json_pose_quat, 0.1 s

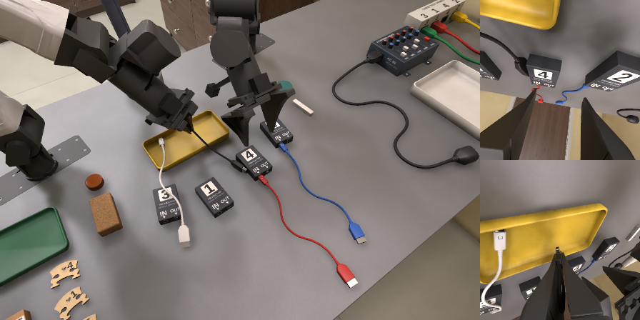R 222 -25 44, 44 40 -81, -19 92 35, 6. L 343 64 57, 66 -9 -74, 13 99 -1, 63. Camera 617 -242 535, -43 40 -81, 69 73 0
{"right": {"position": [0.222, -0.025, 0.044], "rotation": [0.240, -0.050, 0.949, 0.199], "gripper": 0.006}, "left": {"position": [0.343, 0.064, 0.057], "rotation": [0.357, 0.057, 0.932, -0.029], "gripper": 0.063}}

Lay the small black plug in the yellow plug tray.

{"right": {"position": [0.224, -0.026, 0.044], "rotation": [0.244, -0.036, 0.949, 0.195], "gripper": 0.000}}
